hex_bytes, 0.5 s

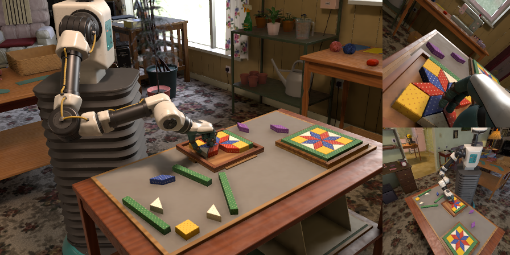R 15 606 1194, 21 97 15, 78 -26 57, 31, tips 16 23 124, 24 68 125, 6 68 125, -10 42 57, -22 41 52. Base. Camera 656, -2 41 91, 100 5 0

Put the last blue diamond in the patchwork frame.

8068057938F47FB7FEB128008008008008008008008008008027EF84B8097E3849800800800
